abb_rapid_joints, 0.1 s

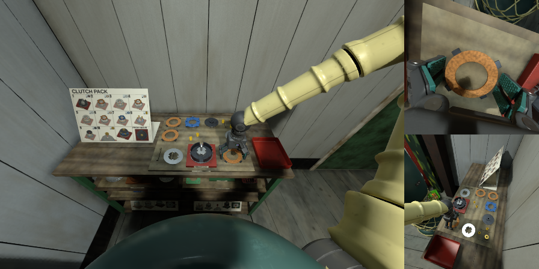R joints 138 35 25 132 -76 -43 75, 541 -207 816, 0 0 -100, 10 99 0, 105. Torso joints 544. Base. Head -5 45. Camera 131 -8 1395, 71 -7 -71, -9 -100 0
MoveAbsJ [137.9,34.6,24.5,132.2,-76.4,-42.9,74.6], vmax, fine, tool0;
g_MoveTo 105.0;
Set_torso [543.6];
Set_base [0.0,0.0,0.0];
Set_head [-5.4,44.8];

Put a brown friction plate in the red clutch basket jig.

MoveAbsJ [137.6,34.7,24.7,131.9,-75.8,-43.2,73.9], vmax, fine, tool0;
g_MoveTo 95.0;
Set_base [0.1,0.0,0.0];
